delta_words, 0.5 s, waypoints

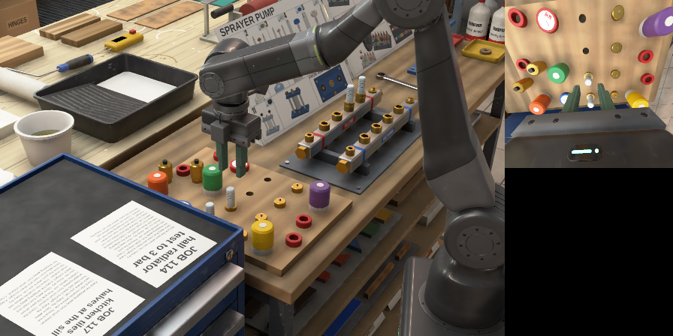R -37 729 1184, 1 100 0, 82 0 -58, 33. Base. Camera 846, 0 53 85, 100 0 0

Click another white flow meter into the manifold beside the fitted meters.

R left 3 down 73 near 2 tipaway 0
